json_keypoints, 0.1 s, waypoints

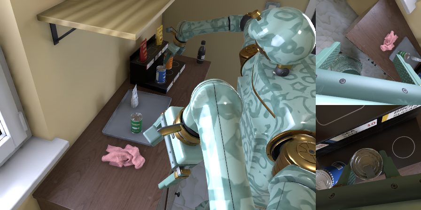R 402 -613 917, 36 -19 -92, -47 -88 -1, 46. L 403 257 1159, 40 -18 -90, 29 -91 30, 110. Base. Camera 403 632 1609, 2 -78 -63, -100 -7 5
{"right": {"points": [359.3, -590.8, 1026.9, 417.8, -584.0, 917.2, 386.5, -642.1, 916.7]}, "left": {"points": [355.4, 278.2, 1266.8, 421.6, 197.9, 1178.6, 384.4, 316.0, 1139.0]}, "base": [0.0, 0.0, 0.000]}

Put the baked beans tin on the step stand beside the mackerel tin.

{"right": {"points": [357.8, -592.0, 1008.4, 413.6, -587.2, 898.7, 389.3, -637.3, 898.3]}, "left": {"points": [355.2, 278.8, 1266.7, 421.4, 198.5, 1178.4, 384.3, 316.6, 1138.8]}, "base": [0.1, 0.8, 0.000]}
